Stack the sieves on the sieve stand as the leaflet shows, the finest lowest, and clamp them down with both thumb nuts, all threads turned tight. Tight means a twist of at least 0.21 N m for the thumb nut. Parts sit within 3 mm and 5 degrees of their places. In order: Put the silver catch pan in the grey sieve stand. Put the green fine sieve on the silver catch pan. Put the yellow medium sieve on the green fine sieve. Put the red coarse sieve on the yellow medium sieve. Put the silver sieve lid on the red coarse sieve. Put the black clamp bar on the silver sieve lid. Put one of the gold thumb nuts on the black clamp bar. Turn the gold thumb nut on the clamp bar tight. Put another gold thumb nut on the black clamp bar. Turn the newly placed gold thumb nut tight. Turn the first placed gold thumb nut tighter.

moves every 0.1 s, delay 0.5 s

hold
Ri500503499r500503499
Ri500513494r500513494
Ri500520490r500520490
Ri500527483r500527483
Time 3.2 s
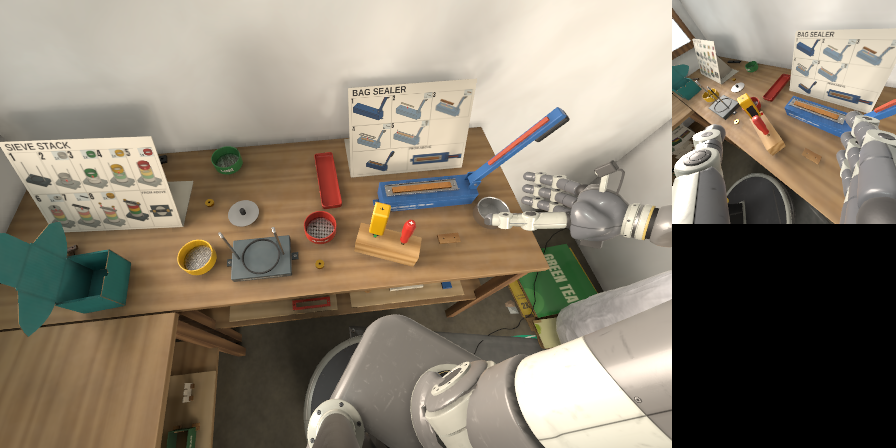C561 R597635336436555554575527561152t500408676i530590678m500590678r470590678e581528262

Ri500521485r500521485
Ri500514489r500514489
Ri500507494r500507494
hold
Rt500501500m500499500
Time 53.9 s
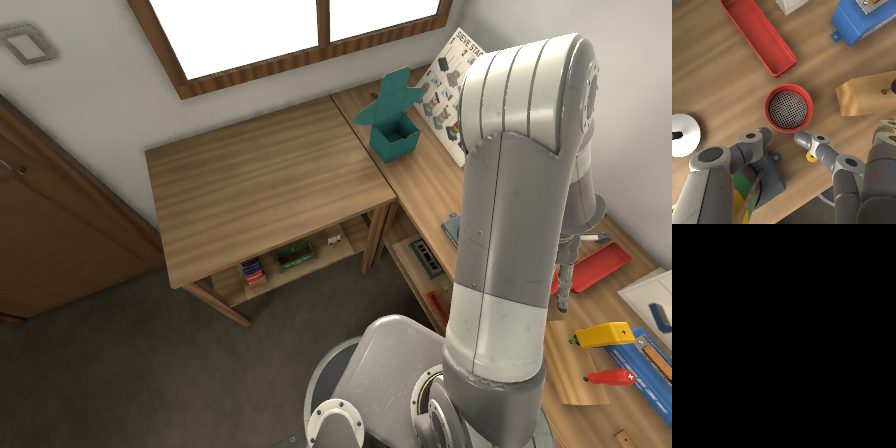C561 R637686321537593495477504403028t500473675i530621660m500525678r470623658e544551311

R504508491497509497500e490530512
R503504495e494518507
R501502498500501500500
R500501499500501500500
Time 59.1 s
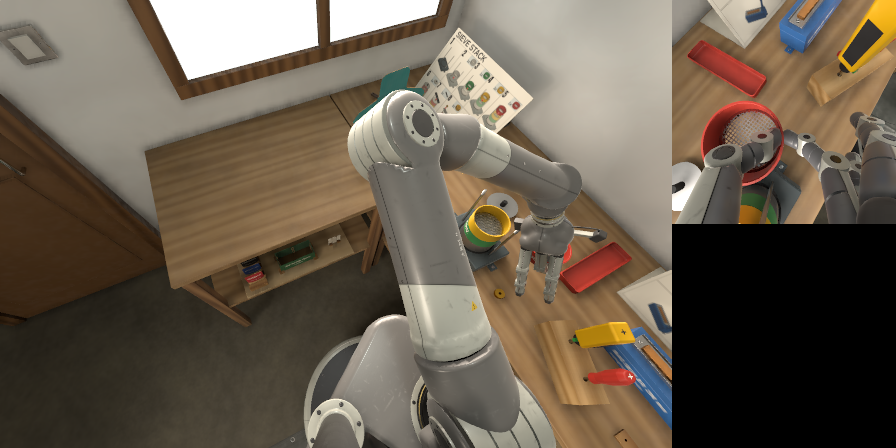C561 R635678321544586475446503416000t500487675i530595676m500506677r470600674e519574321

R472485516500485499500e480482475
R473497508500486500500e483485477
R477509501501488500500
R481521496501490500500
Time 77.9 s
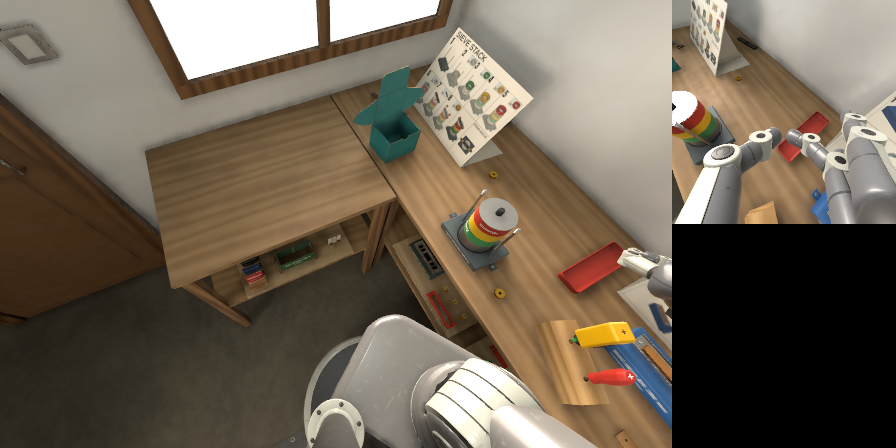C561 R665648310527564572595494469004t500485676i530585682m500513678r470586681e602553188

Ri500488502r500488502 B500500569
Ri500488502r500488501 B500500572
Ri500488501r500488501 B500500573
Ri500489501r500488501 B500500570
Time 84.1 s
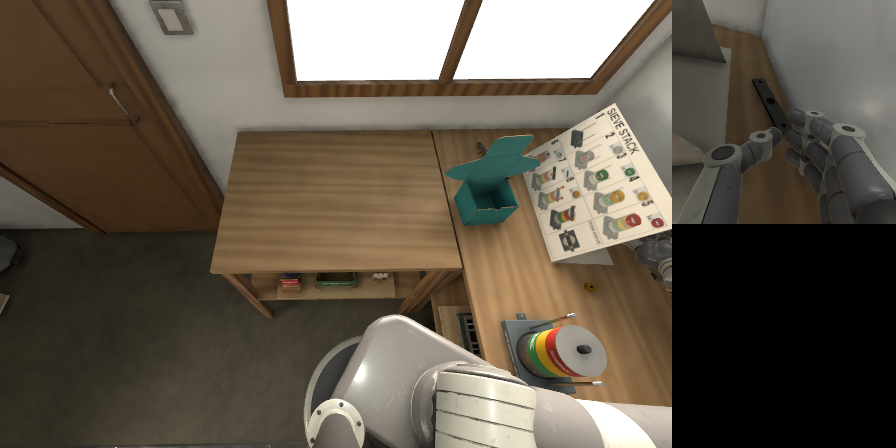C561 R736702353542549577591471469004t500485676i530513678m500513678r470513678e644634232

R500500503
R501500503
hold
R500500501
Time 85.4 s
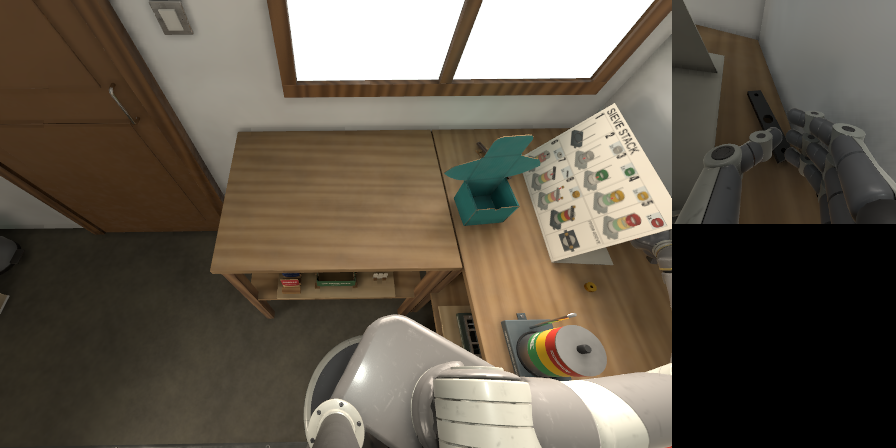C561 R740702364542548576590470469004t500485676i530513678m500513678r470513678e643637246

R499504500
R500503500
hold
Rr500499500
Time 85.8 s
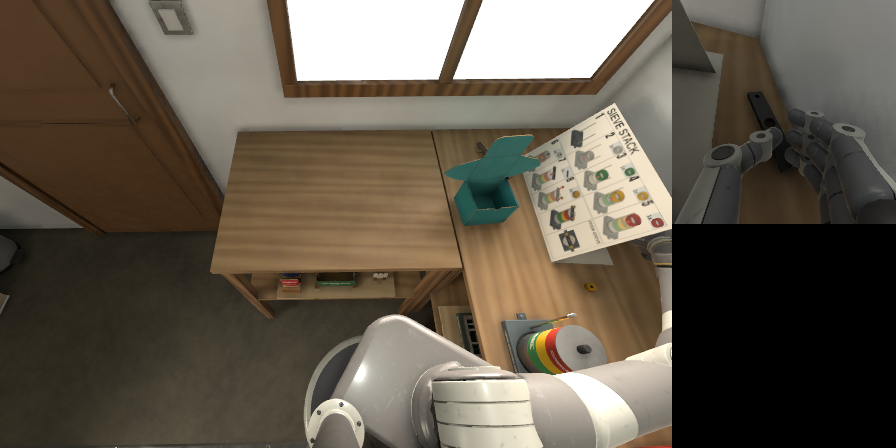C561 R741705367542549577590470469004t500485676i530513678m500513678r470513678e642641251

hold
hold
R499503498
R498503496r500499500
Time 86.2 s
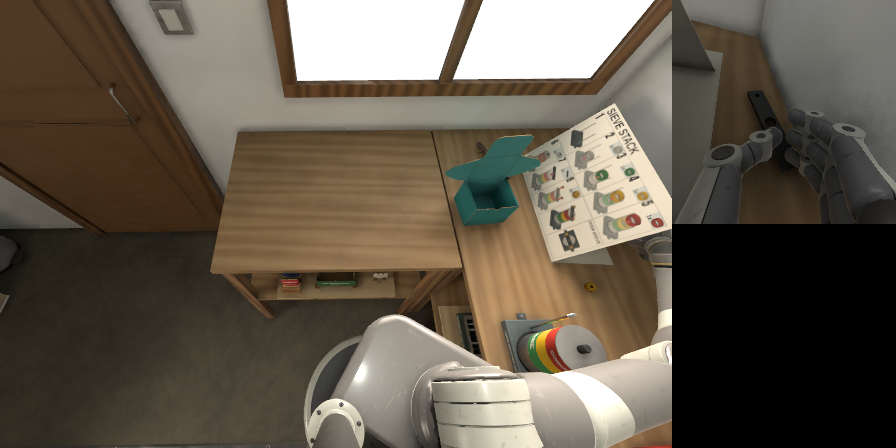C561 R741706367543548577590470469004t500485676i530513678m500513678r470513678e642642252

R498503495
R498504495r500498499
R498504494r500497499
R498504493
R497504490r500498499
R497504486
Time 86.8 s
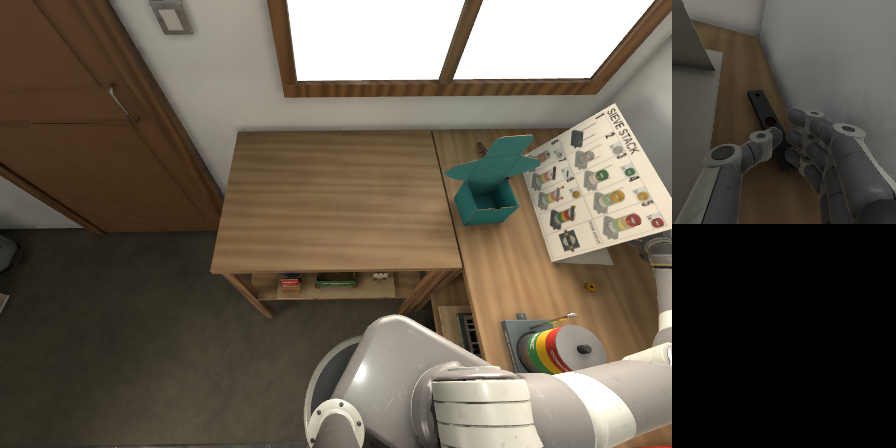C561 R740706367543548576590470469004t500485676i530513678m500513678r470513678e642641251

R495504481
R493504476
R492504471
R490504467r500498500
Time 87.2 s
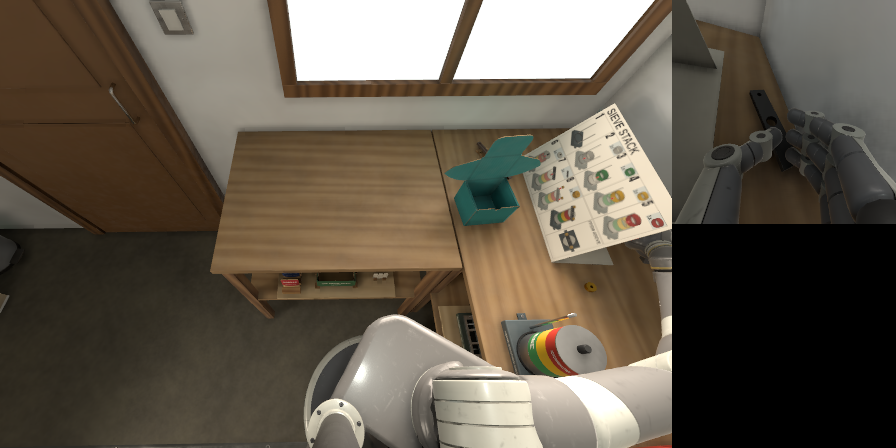C561 R740706365543548577590470469004t500485676i530513678m500513678r470513678e642641248

R488504465499500501500
R487504464
R486504465r500497499
R485504466
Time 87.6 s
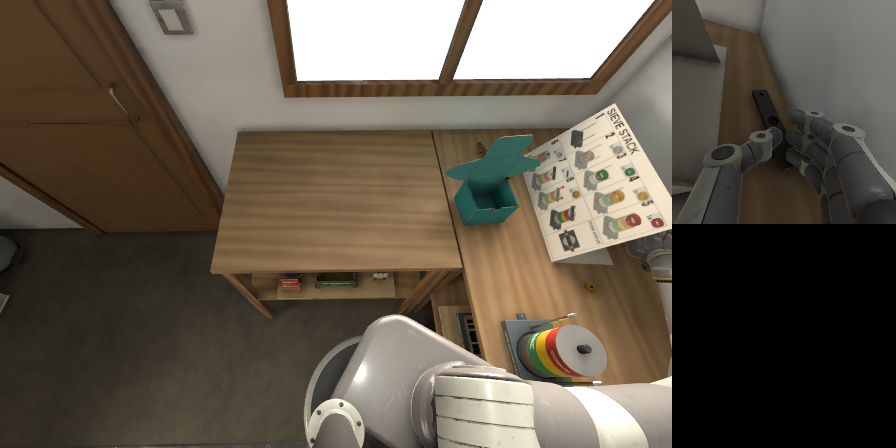C561 R738706357543548577590469468004t500485676i530513678m500513678r470514678e643639238

R485504466r500498499
R484504466
R483504467
R482504468
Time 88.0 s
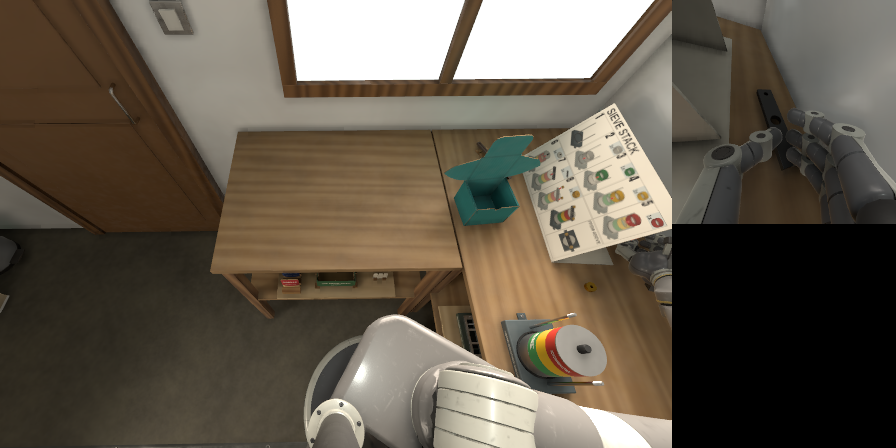C561 R733706343544548576589469468004t500485676i530513678m500513678r470515679e643634222

R481504468
R481504468r500498499
R480504468
R479504469
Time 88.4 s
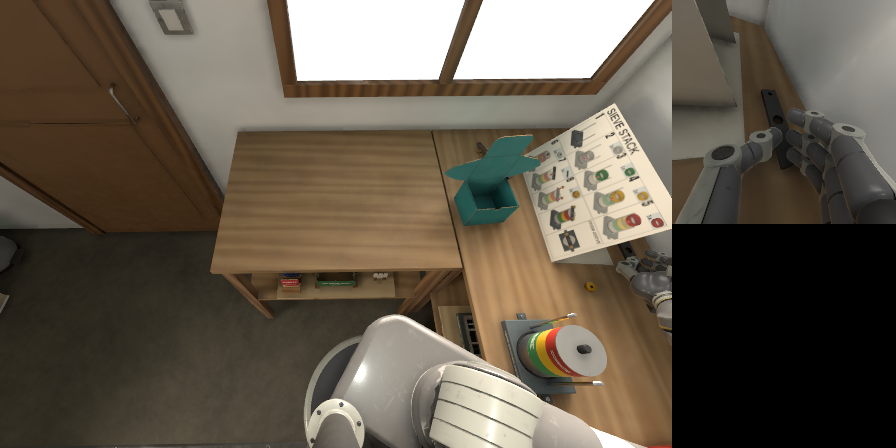C561 R727706328544548576589468468004t500485676i530513678m500513678r470516679e639631207

R478504470
R478504470
R478504472r500497499
R479504475e478507475
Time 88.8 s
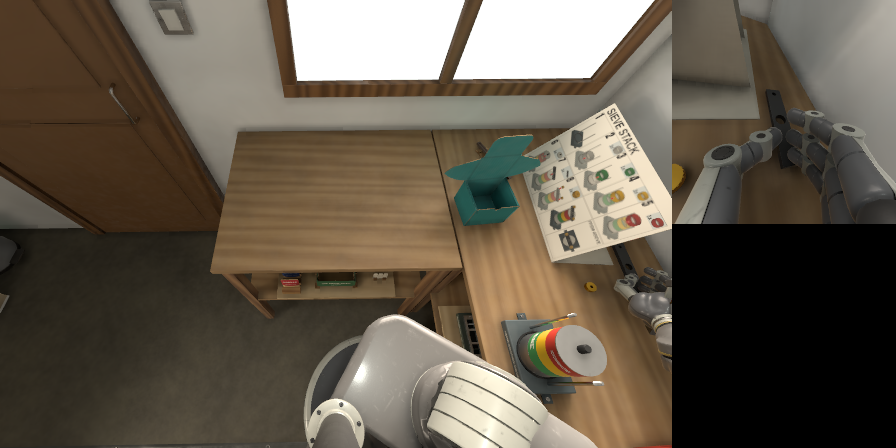C561 R719706314544548576589468468004t500485676i530513678m500513678r470517679e633629193

R483504480e481507480
R486503484r500496499e485504485
R490503489e490502490
R494502494e494501494
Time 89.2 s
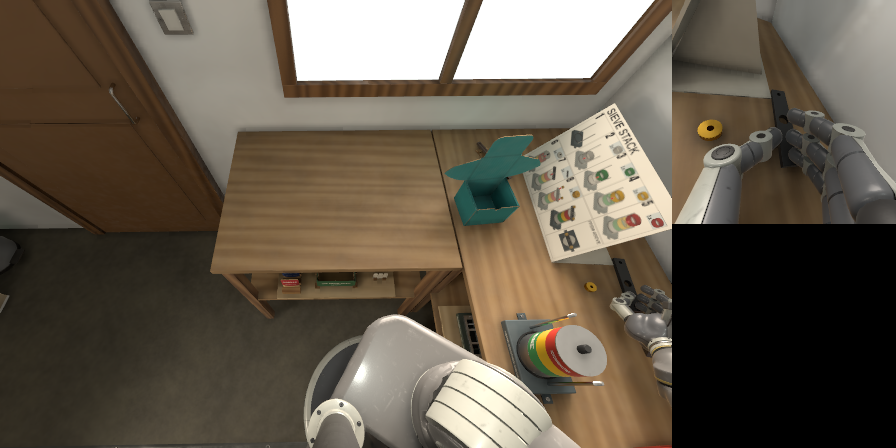C561 R710706301544548576589468468004t500485676i530513678m500513678r470518680e625628180

R497501497e497500497
R498499499e498499498
R499495500e499497499
R500490500e500492499
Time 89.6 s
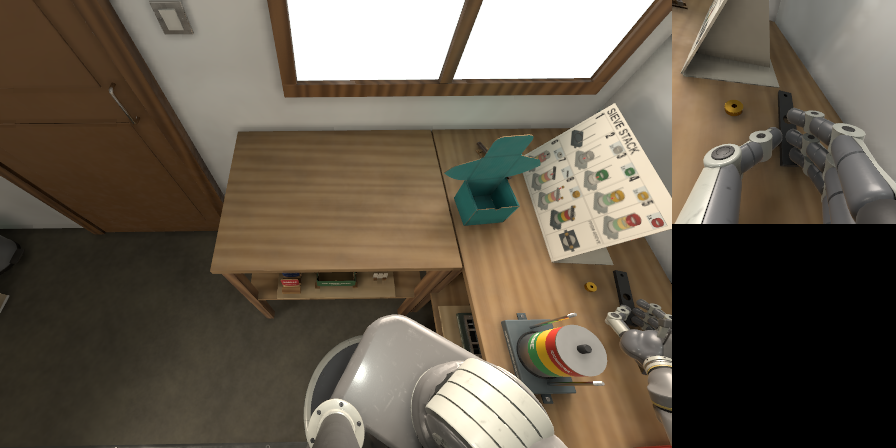C561 R703707292544548576590468469004t500485676i530513678m500513678r470518679e617629171

R500483500e501484499
R500478500r500499500e501477498
R500478500e501479499
R499482500e499484498
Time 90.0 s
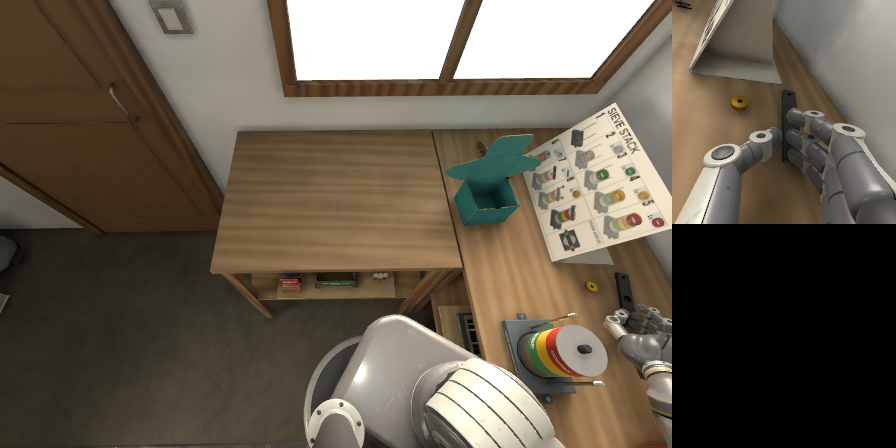C561 R701707290543549576590469469004t500485676i530513678m500513678r470517679e615628170

R500487500e499490499
R500493500e500496499
Re500500500
hold
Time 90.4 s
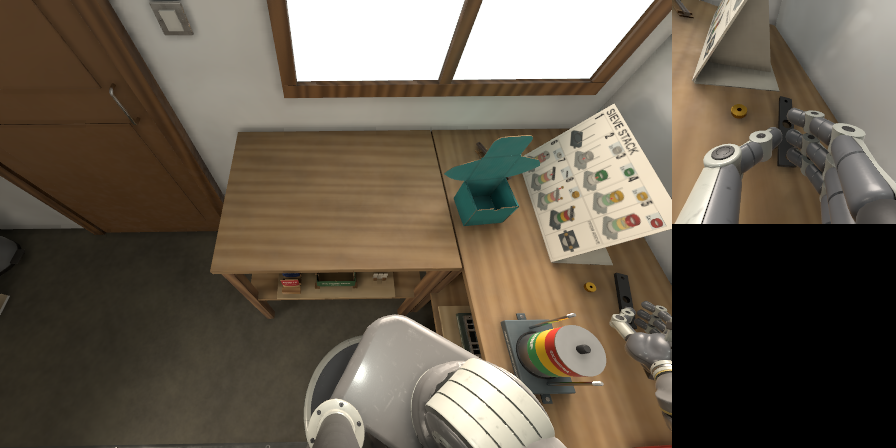C561 R701702290543549576590470469004t500485676i530513678m500513678r470516679e616622169

hold
Rt500496502i500506502m500504501r500506502
Rt500478507i500529507m500522506r500530506
Rt500454508i500565504m500550506r500561503
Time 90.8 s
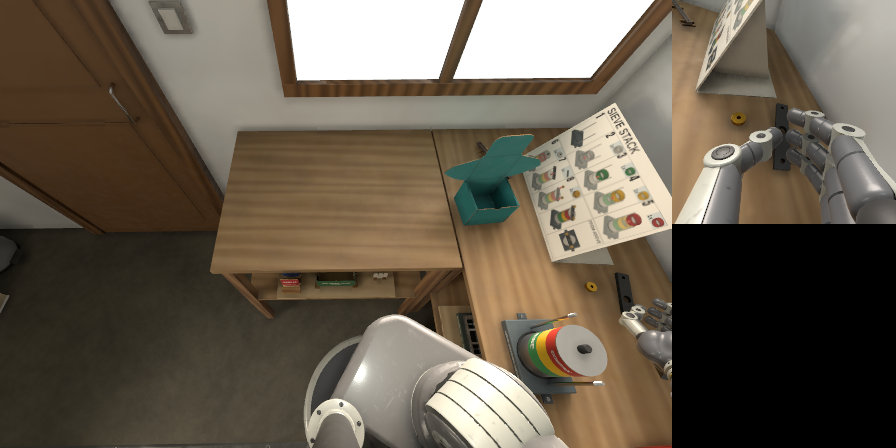C561 R701694290543549576590470469004t500485676i530513678m500513678r470515679e616616169

Rt500435501i500585489m500561501r500584488
Rt500442494i500572479m500555493r500570480
Ri500543480r500542481
R500500500t500480493i500519488m500516495r500519488
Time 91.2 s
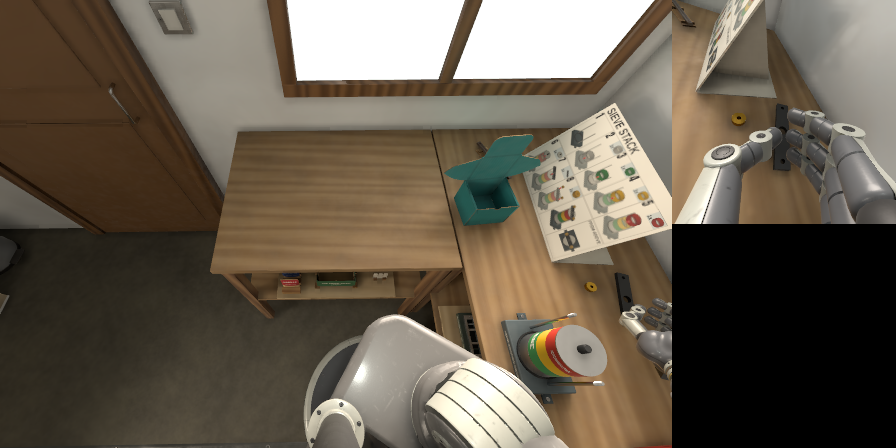C561 R701694290543549576590470469005t500485676i530514679m500513679r470516679e616616169

Ri500514489r500512491
Ri500510491r500508493
R500501501499500501500t500506499m500491500r500507494
R501502502497500502500t500511500m500487500
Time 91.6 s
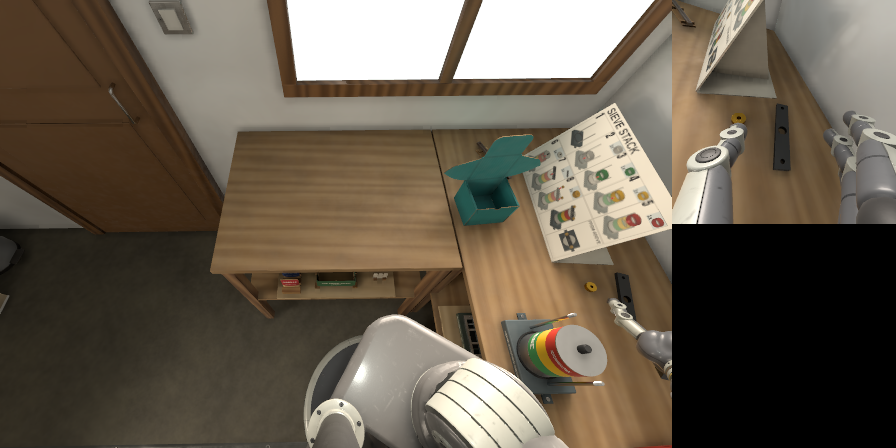C561 R701694290543549576590470469108t500435684i530587680m500567685r470588679e616616169

R503503503495501503500t500511500m500489500
R504504504493501505500t500510500i500501500m500489500
R505504505491501506500t500508500m500489500
R505505506490501506500t500507500m500489500
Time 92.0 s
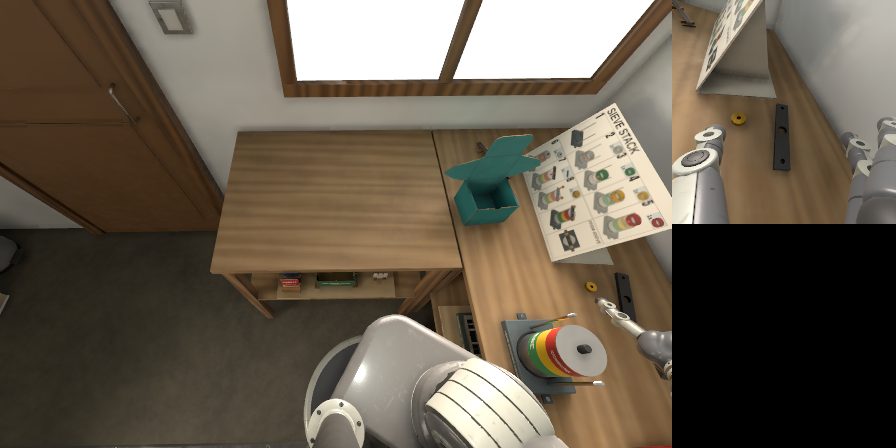C561 R701694290543549576590470469152t500408676i530621660m500591678r470620661e616616169

R505505506489501506500t500506499m500489499
R505505506489502507500t500506499m500489500
R506505506489502507500t500507499m500488500
R506505507489501506500t500508500m500487501
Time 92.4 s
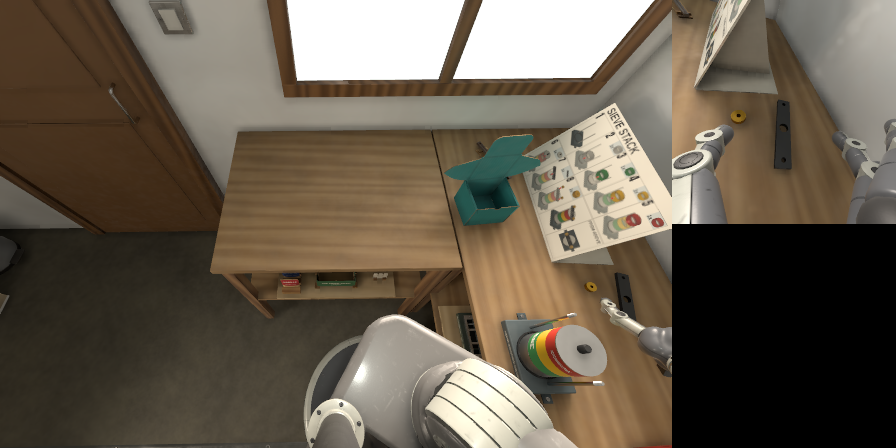C561 R702695291541556572591472470132t500420676i530625656m500576678r470624657e621606175

R505505507489501506500t500509500m500488499e510474546
R505506507489502507500t500509500m500488493e509478547
R506505507488502507500t500510500m500488487e508485543
R506506506488501507500t500510500m500488484e507491540
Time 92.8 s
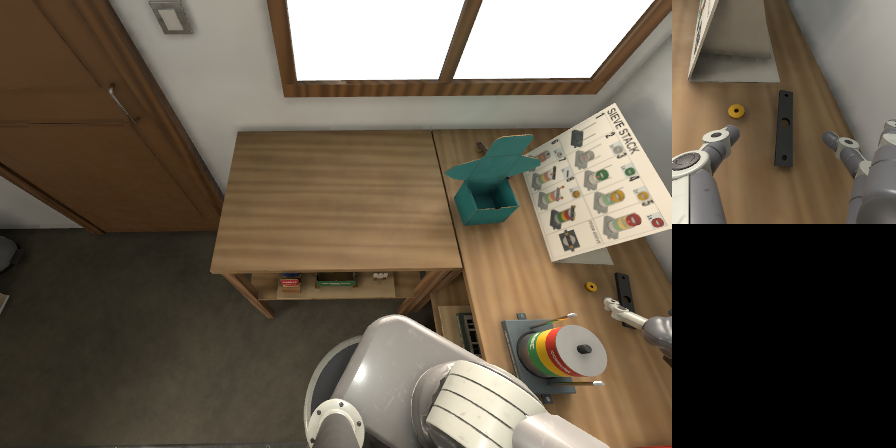C561 R704698294536570562593477472110t500428676i530625657m500562678r470625657e629589192

R506506506489501506500t500510500m500496493e507495538
R505506508489501506500t500509498m500497494e506499537
R505506508489502507500t500512491e506502537
R505506507489502507500t500512487e506506536
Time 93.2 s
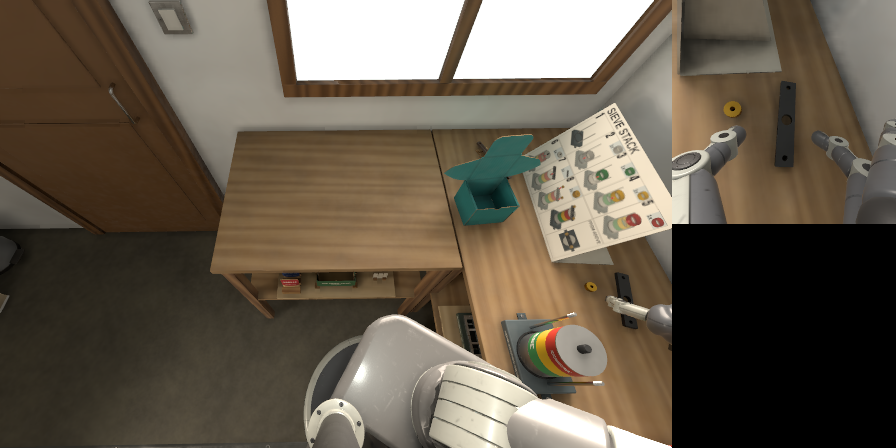C561 R706701297529582549595483473085t500438676i530625657m500546676r470625657e634579210

R505506507488501506500t500512485m500501500e506509535
R505507507488501506500t500508497i500499501m500495499r500499501e506513534
R506507507489501506500t500497502i500499500m500499500r500500499e505515534
R505507507490501506500t500499499m500501500
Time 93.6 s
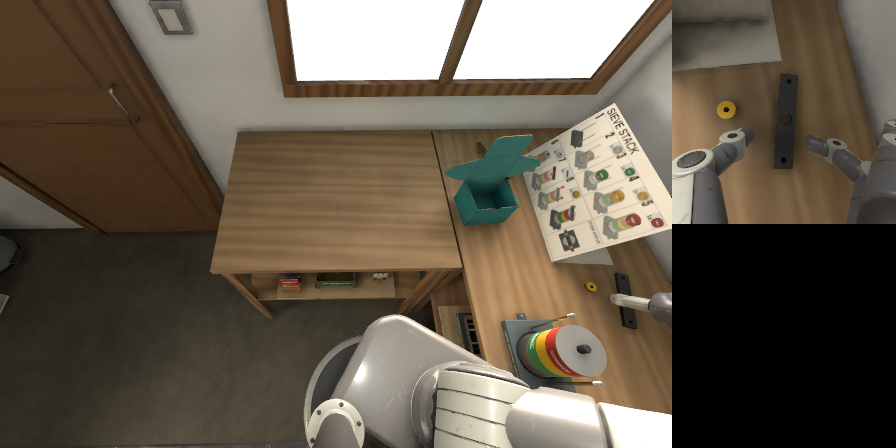C561 R709704299521592535596488474063t500449676i530625657m500535663r470625657e637578226

R505506506491501505500t500501496i500501499m500501500r500501499
R504505505492501504500t500504499i500501499m500493498r500500499
R502503504494501504500t500499500i500505496m500501500r500504496
R502502503496501503500t500500498m500501500r500504496
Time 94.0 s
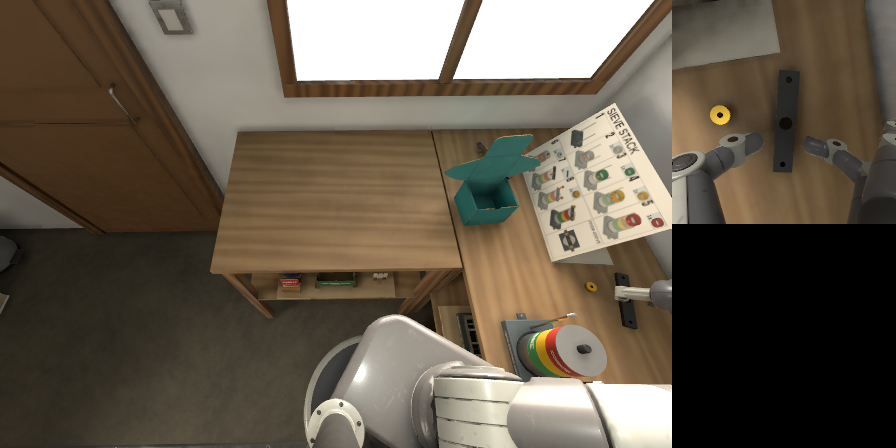C561 R711707302511598518596494473046t500464662i530625657m500533660r470625657e639582241

R501501502497500501500m500504501r500505496
R501501500
R500501500t500500499r500505496
hold
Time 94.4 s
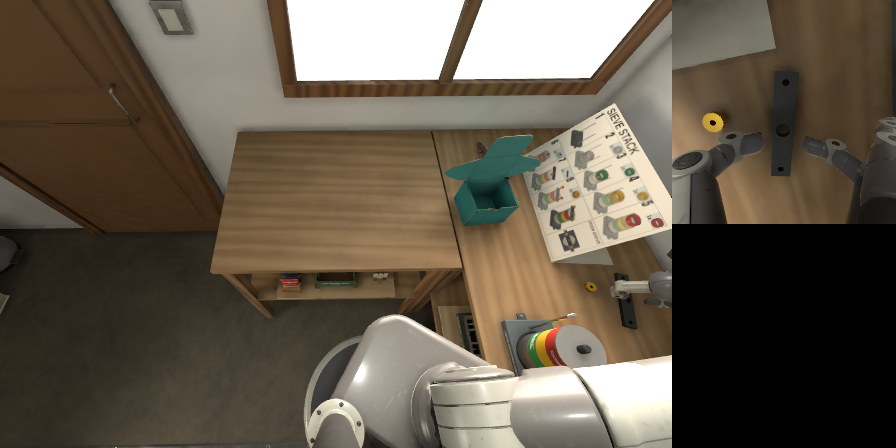C561 R713710304503600505596499472044t500464660i530621661m500531659r470621661e641590253

hold
hold
hold
hold
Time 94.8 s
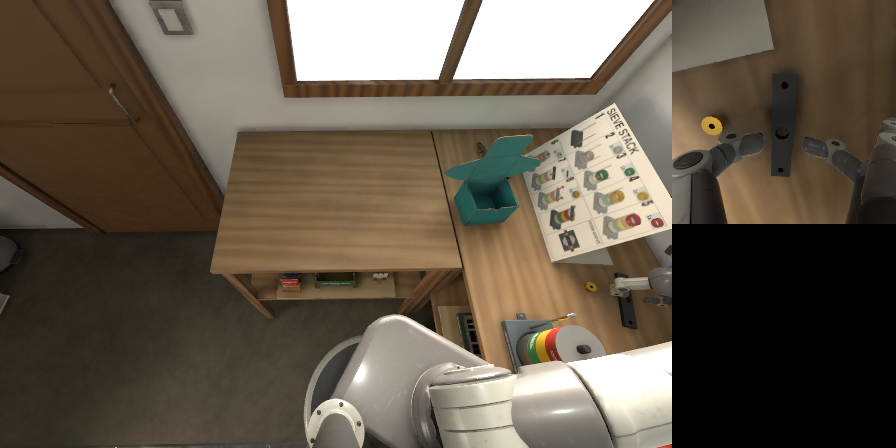C561 R713711305500600500596500471045t500464659i530623659m500533660r470621660e641594258

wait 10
R500507500t500504499m500495500
R499514499499500501500
R499513499t500503500
R501506500t500506500m500495500
R500502500m500495500
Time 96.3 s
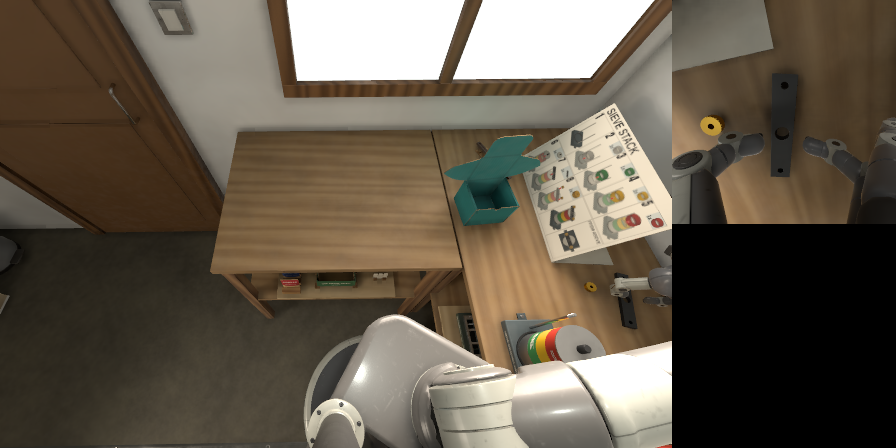C561 R713711305500600500596500471045t500464658i530623659m500533660r470625657e641594258

hold
R500500500t500503500m500495500
Rt500503500m500496500
Rt500503500m500496501
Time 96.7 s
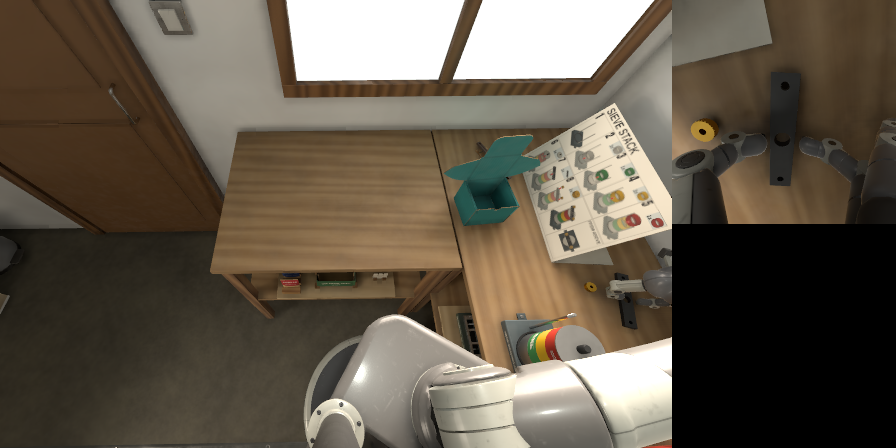C561 R713716304499600499596501471037t500468658i530623659m500528660r470625657e641597259

Rt500499500m500495501
Rt500502498i500501499m500496498r500498501
Ri500498501m500496497r500496503
Rt500505498i500497502m500495497r500494505
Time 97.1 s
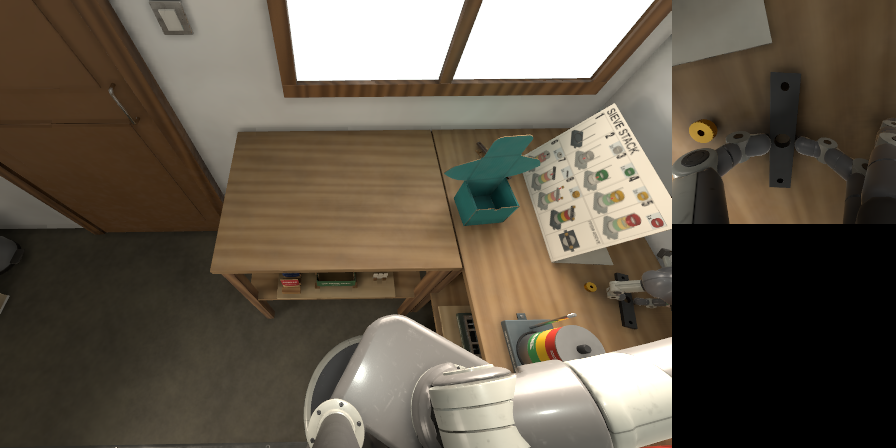C561 R713716305499600499596500471027t500472658i530623659m500523660r470625657e642598259

Ri500498502r500495504
R500499500i500501500m500494498r500494505
R500498500t500506498i500501499r500493505
R500495500i500499501m500492497r500493505
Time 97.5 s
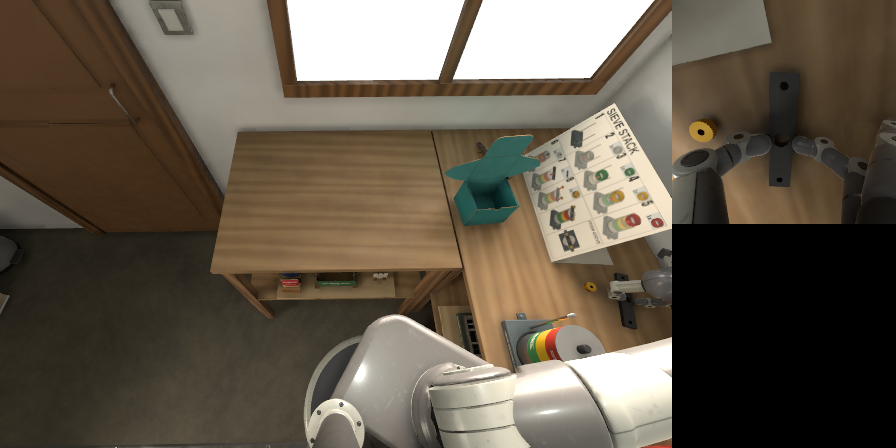C561 R713716305500600499596500471024t500472658i530622659m500520660r470623658e642597259

R500491500i500495503m500491496r500493505
R500489500t500506497i500495504m500490495r500494504
R500489500t500507497i500495503m500489495r500494504
R500488500t500508497i500495503m500488495r500494503
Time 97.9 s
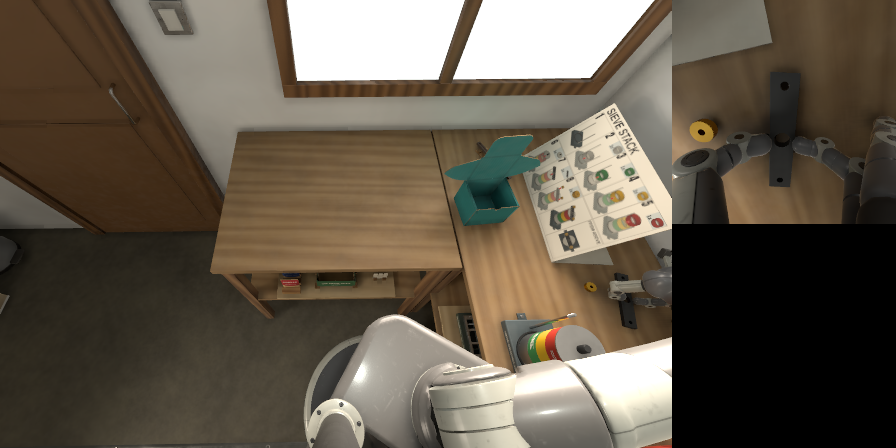C561 R713716305499600499596500471024t500473658i530617663m500520660r470616664e642597259

R500489500m500487494r500495503
R500492500t500509496i500494504r500495503
R500495500i500493504m500486493r500495503
R500497500t500510495i500493504m500485492r500495502
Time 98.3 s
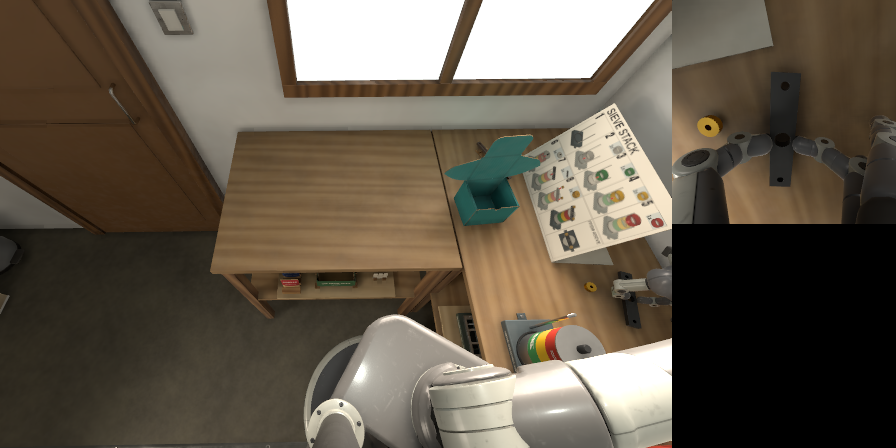C561 R713712305500600499596500471024t500474658i530613666m500521660r470608669e641595259

hold
Ri500495503r500496502
hold
R499499499
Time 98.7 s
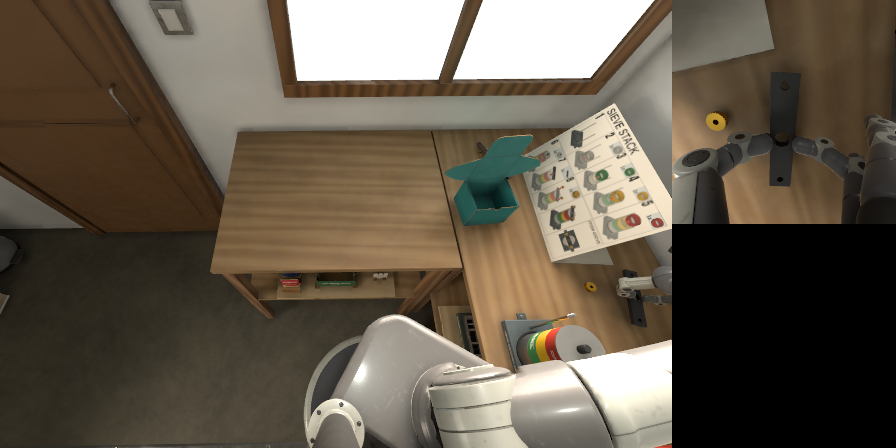C561 R713708305500600499596500471023t500474659i530607670m500520660r470602673e640592258

R493493495
R487486490
R482480486
R478477484e490467479
